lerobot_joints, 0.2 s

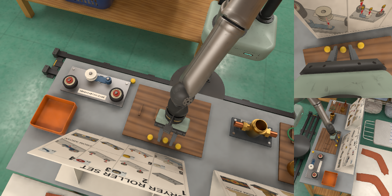R joints 5 41 -14 101 47 18 127, 647 -142 25, 43 -3 -90, -5 -100 0, 35. Torso joints 530. Camera 887 -168 843, -42 -10 -90, -30 95 3
{"j1.pos": 4.8, "j2.pos": 41.2, "j3.pos": -13.6, "j4.pos": 101.3, "j5.pos": 47.1, "j6.pos": 18.0, "j7.pos": 127.3, "grip.pos": 32, "t1.pos": 530.2}

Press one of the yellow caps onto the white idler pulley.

{"j1.pos": 4.5, "j2.pos": 41.4, "j3.pos": -14.0, "j4.pos": 100.9, "j5.pos": 46.9, "j6.pos": 18.8, "j7.pos": 127.7, "grip.pos": 8, "t1.pos": 530.2}
